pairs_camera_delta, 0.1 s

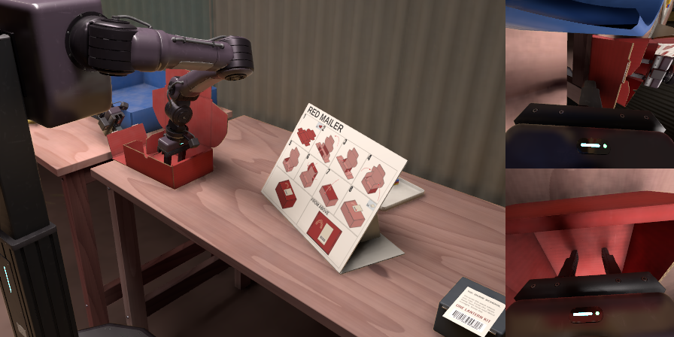R -256 -1 1572, -16 82 56, -66 34 -68, 44. L -451 -92 1724, 57 81 -16, 49 -49 -72, 0. Base. Camera 724, 1 -89 -45

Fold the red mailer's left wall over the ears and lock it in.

R: position x=+0 y=+8 z=+4 rotation rx=+0.2 ry=+0.0 rz=+0.0 | L: position x=+8 y=-5 z=-10 rotation rx=+1.0 ry=-0.5 rz=+1.0 grip=+1 | base forward=+0 left=+0 turn_left=+0.0
